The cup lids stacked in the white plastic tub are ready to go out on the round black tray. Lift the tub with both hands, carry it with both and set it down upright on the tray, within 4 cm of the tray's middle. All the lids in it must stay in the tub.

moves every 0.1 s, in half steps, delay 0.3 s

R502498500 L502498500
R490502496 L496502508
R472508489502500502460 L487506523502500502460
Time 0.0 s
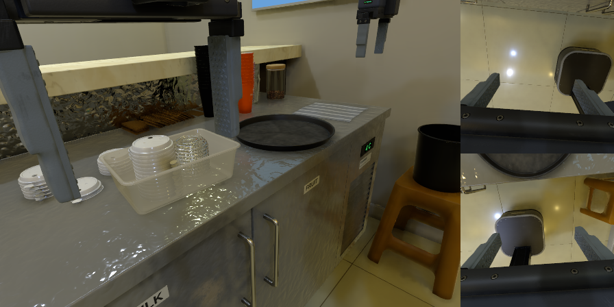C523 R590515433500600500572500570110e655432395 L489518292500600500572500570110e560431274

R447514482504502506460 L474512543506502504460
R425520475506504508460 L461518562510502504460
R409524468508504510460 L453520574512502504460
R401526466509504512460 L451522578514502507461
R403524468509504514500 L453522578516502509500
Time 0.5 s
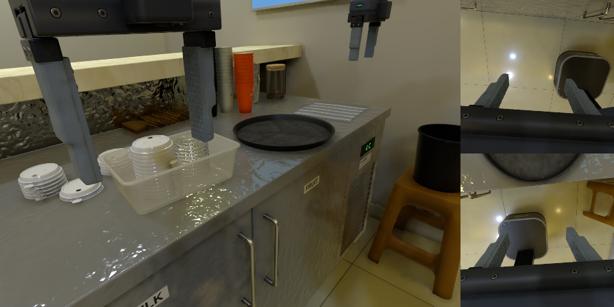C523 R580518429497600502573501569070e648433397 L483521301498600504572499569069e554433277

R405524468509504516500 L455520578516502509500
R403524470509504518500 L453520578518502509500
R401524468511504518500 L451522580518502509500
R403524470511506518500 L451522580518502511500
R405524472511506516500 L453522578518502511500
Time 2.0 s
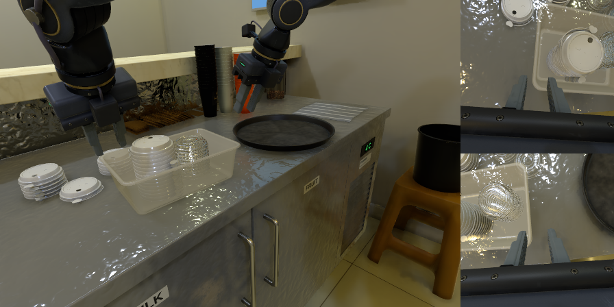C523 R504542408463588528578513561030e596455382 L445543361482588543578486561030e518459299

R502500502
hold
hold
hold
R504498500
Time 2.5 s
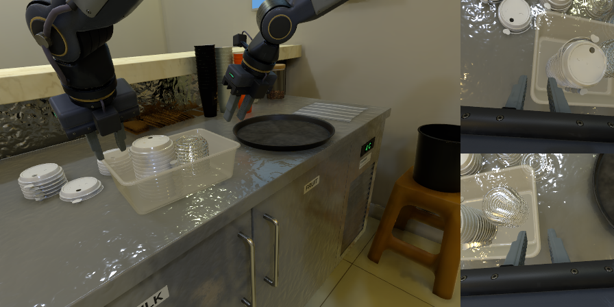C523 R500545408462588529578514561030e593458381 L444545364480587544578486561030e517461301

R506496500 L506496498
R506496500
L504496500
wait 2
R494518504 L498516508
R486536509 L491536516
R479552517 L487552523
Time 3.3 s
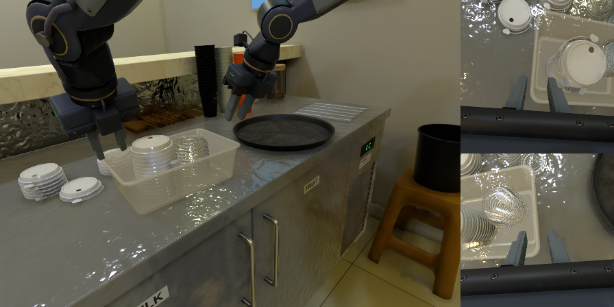C523 R501545408462588529578514561030e593458381 L444545364480587544578486561030e517460300

R477554517 L487554525
R479550515 L491550526
R481544515 L493544522
R485534513 L495534518
R492528510500500500470 L495526514500500500470
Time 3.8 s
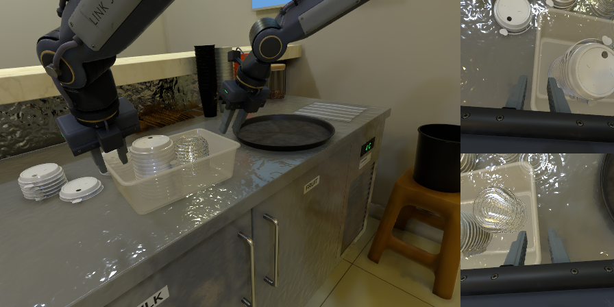C523 R496556412462588529578514561030e586469383 L441556369481587544578486561030e512470306

R494518506 L498516510
R496510504 L500510506
L502502504500500502500
hold
R504498500
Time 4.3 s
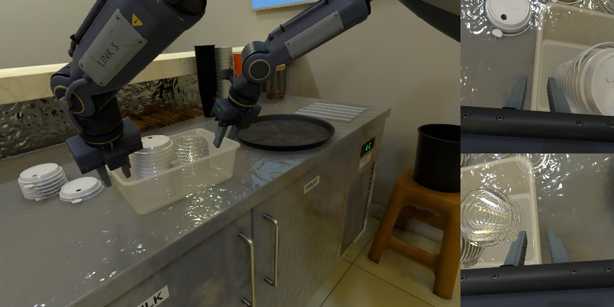C523 R492564414462588529578513561030e583476385 L439564373481588544578486561024e509476309

hold
R502498500
R502498500502500500500
hold
hold
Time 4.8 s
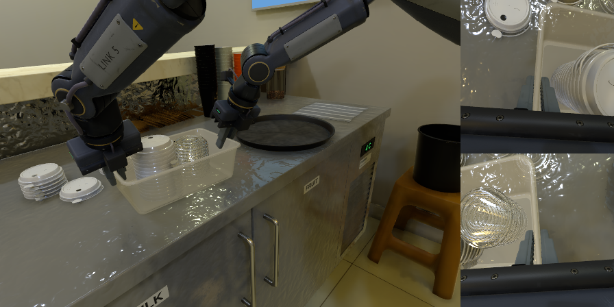C523 R492565414461588529578514561010e583476385 L439564373481587545578486561010e509476309

R502486500 L504486500
R504470500 L504472500
R506448502 L506448504
R512434508 L514434511
R533432529 L533430529
R554440550 L554438550
R569460567 L571460567
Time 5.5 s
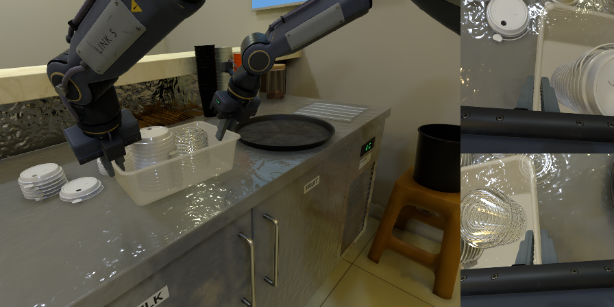C523 R493556415461588529578514561010e586471385 L440556374481587545578486561010e512471309

R579478575 L579480575
R581492577 L581494577
R581496577 L581496577
R581498575 L581496577
R581498577 L581496577
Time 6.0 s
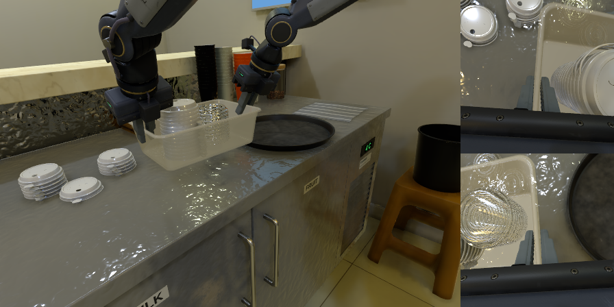C523 R510547433461587529578514561010e599458395 L457547391481587544578486561010e521461317

R581498575e554492554 L581498577
R581498577e558494554 L581498577
R583498577e556498548 L583498579
R581498577 L581496577
R583498577 L583498579
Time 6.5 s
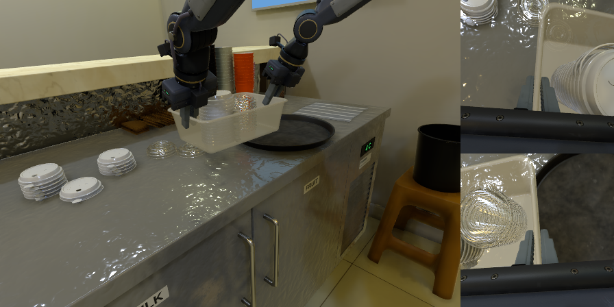C523 R529547451461587529578514561010e611454406 L475547409481588544578486561010e528458327

R581498577 L581496577
R581500575 L581498577
R579500575 L579498577
R581502577 L581502577
R575506573 L577506573
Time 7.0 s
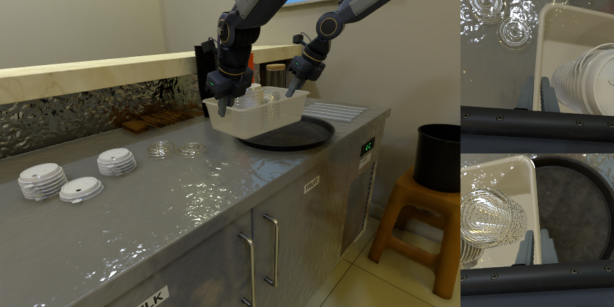C523 R552547474461587529578514561010e630454420 L499547432481588544578486561010e543459345

R565518563 L565518563
R552528548 L552528548
R531532527 L531532527
R514526511 L513526513
R502516500 L502514502
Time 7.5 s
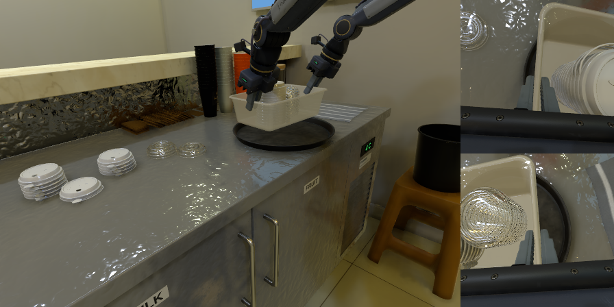C523 R570551492461587529578514561010e643460429 L517551450481588544578486561010e554466358

L502504498
hold
hold
R500508496 L500508498
R500520496 L500520498
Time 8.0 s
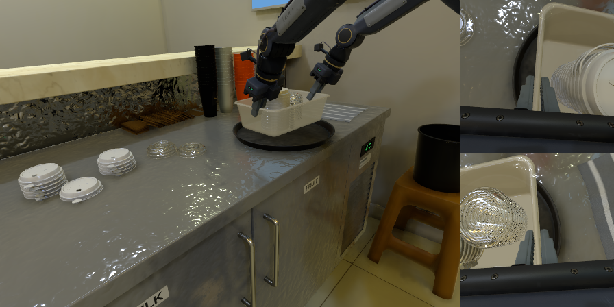C523 R572555494461587529578514561010e643462431 L519555452481588544578486561010e555469360

R498528496 L500528496
R498528494 L498526496
R500524496 L500522496
R500518496 L500516496
R498512496 L500510498
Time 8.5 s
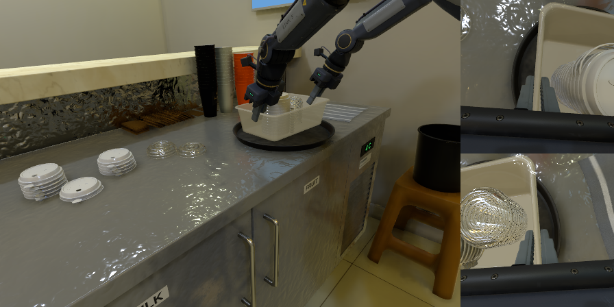C523 R572561494461587529578514561010e642465432 L519561453481588544578486561010e555472361

R498508496 L498508498
hold
R500502496
hold
hold
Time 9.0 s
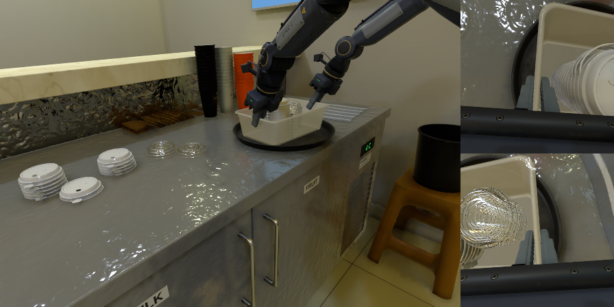C523 R572564494461587530578514561010e641466433 L518564453481587545578486561010e554473362

R500502496500500498520 L500504496500500502520
hold
hold
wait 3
R504490494 L502490492500500500500
R508478490 L504478488
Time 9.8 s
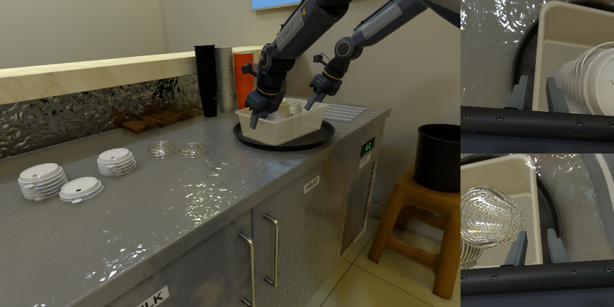C523 R572565494461587529578514561030e641467433 L519564453480587544578486561030e555474362

R517460485 L509460478
R525440477 L513440469
R533426471 L518426459
R537418468 L520420455
R542422464500500500540 L526422451500500500540
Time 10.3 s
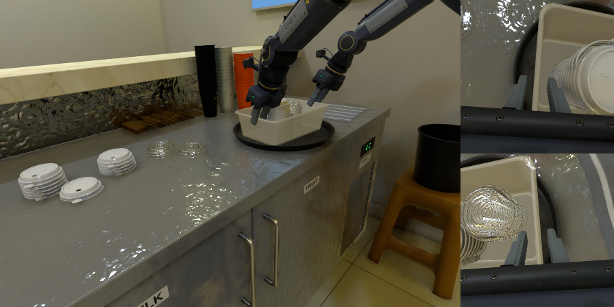C523 R575557491462587530578514561030e645460430 L520557449480587545578487561030e556466359

R544428458500500500540 L534428449500500500540
R540442460500500500540 L536442455498500500540
R531458467500500500540 L529458465498500500540
R519476477500500500540 L519476477500500500540
R508490488500500498540 L508490488500500500540
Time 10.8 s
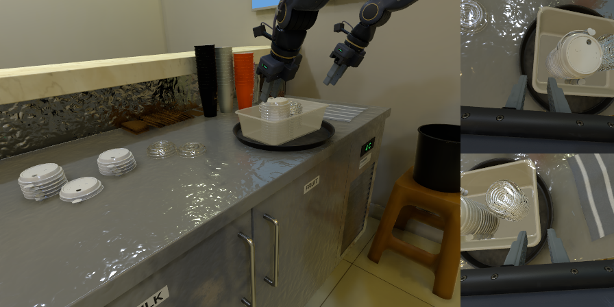C523 R586538482461587530578514561044e657446418 L528538437480587545578487561031e562448346

R502496496500500498540 L502498494500500500540
L500498498500500500540
hold
hold
hold
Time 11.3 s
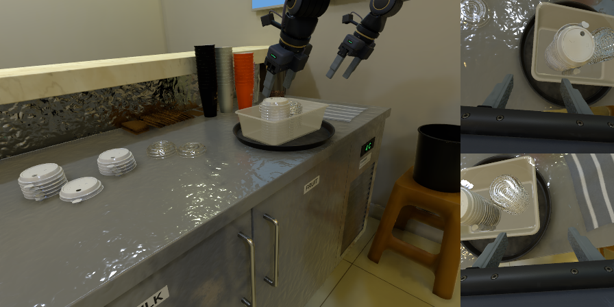C523 R588535479462587530578513561097e659443414 L531535434480587544578487561077e564445343

hold
hold
hold
R498498496 L498498496
R496498494 L496500494
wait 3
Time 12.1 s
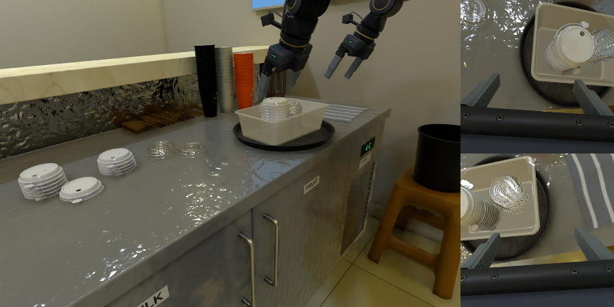C523 R588535479462587530578513561110e659443414 L530535434480587544578487561110e564445343

L500498498
hold
hold
hold
hold
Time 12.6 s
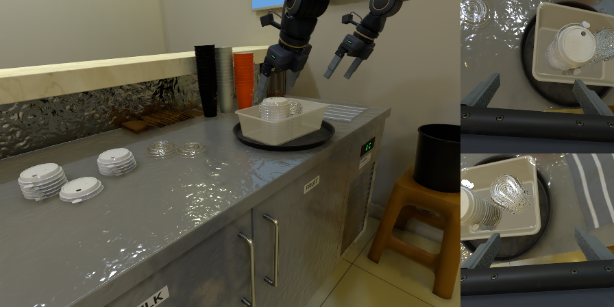C523 R588535479462587530578513561110e659443414 L530535434480587544578487561110e564445343

hold
hold
hold
hold
hold
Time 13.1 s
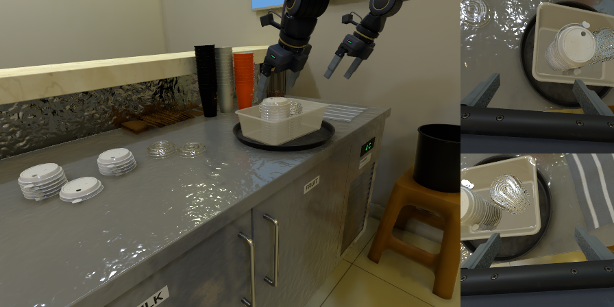C523 R588535479462587530578513561110e659443414 L530535434480587544578487561110e564445343

done
